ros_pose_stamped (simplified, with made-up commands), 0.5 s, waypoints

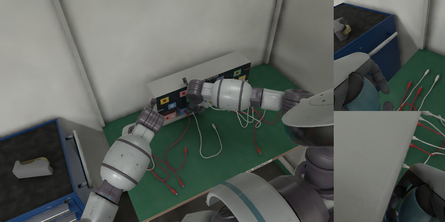R 802 -98 40, 25 40 -88, -2 -91 -41, 0, tips 25 46 133, 28 69 135, 9 56 78. L 635 250 215, 17 -29 -94, -49 -85 18, 7, tips 24 -39 133, 26 -78 136, 9 -54 93. Base. Camera -124 405 1190, 64 -25 -73, -43 -90 -8
right_pose: {position: {x: 0.8025, y: -0.0981, z: 0.0405}, orientation: {x: -0.970, y: 0.036, z: -0.122, w: 0.208}}
right_gripper: {position: 0.0000}
right_thumb: {thumb_x: 0.0249, thumb_y: 0.0459, thumb_z: 0.1331}
right_index: {index_x: 0.0275, index_y: 0.0690, index_z: 0.1355}
right_middle: {middle_x: 0.0090, middle_y: 0.0563, middle_z: 0.0785}
left_pose: {position: {x: 0.6355, y: 0.2496, z: 0.2145}, orientation: {x: 0.956, y: -0.240, z: 0.118, w: 0.123}}
left_gripper: {position: 0.0067}
left_thumb: {thumb_x: 0.0240, thumb_y: -0.0391, thumb_z: 0.1327}
left_index: {index_x: 0.0264, index_y: -0.0781, index_z: 0.1356}
left_middle: {middle_x: 0.0085, middle_y: -0.0543, middle_z: 0.0925}
base: {forward: 0.0000, left: 0.0000, turn_left: 0.000}

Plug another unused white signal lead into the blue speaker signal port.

right_pose: {position: {x: 0.8142, y: -0.0988, z: 0.0415}, orientation: {x: -0.970, y: 0.036, z: -0.121, w: 0.209}}
right_gripper: {position: 0.0001}
right_thumb: {thumb_x: 0.0288, thumb_y: 0.0618, thumb_z: 0.1251}
right_index: {index_x: 0.0306, index_y: 0.0539, index_z: 0.1255}
right_middle: {middle_x: 0.0090, middle_y: 0.0563, middle_z: 0.0781}
left_pose: {position: {x: 0.6362, y: 0.2495, z: 0.2141}, orientation: {x: 0.956, y: -0.240, z: 0.118, w: 0.123}}
left_gripper: {position: 0.0071}
left_thumb: {thumb_x: 0.0237, thumb_y: -0.0386, thumb_z: 0.1327}
left_index: {index_x: 0.0260, index_y: -0.0776, index_z: 0.1355}
left_middle: {middle_x: 0.0085, middle_y: -0.0545, middle_z: 0.0921}
base: {forward: 0.0001, left: 0.0000, turn_left: 0.000}
